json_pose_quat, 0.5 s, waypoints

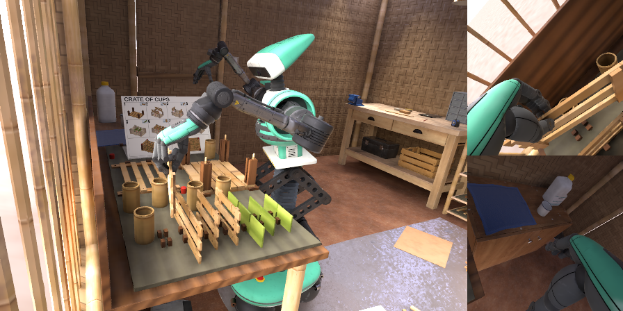R 387 -420 333, 0 1 -100, 82 -57 0, 96, tips 15 -12 123, 21 106 124, 4 106 125, -13 107 122, -28 104 102. L 492 617 223, 3 1 -100, -100 -8 -3, 1, tips 16 -41 124, 22 -57 124, 4 -57 126, -10 -40 66, -21 -39 59. Base. Camera 444 1340 512, -14 -94 -32, -99 12 8
{"right": {"position": [0.387, -0.420, 0.333], "rotation": [0.003, -0.885, -0.465, -0.002], "gripper": 0.096, "thumb": [0.015, -0.012, 0.123], "index": [0.021, 0.106, 0.124], "middle": [0.004, 0.106, 0.125], "ring": [-0.013, 0.107, 0.122], "little": [-0.028, 0.104, 0.102]}, "left": {"position": [0.492, 0.617, 0.223], "rotation": [0.015, -0.733, 0.680, -0.005], "gripper": 0.001, "thumb": [0.016, -0.041, 0.124], "index": [0.022, -0.057, 0.124], "middle": [0.004, -0.057, 0.126], "ring": [-0.010, -0.040, 0.066], "little": [-0.021, -0.039, 0.059]}, "base": [0.000, 0.000, 0.000]}

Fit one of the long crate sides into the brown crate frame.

{"left": {"position": [0.479, 0.511, 0.275], "rotation": [0.020, -0.446, 0.895, -0.004], "gripper": 0.000, "thumb": [0.016, -0.057, 0.117], "index": [0.021, -0.050, 0.121], "middle": [0.005, -0.050, 0.123]}}
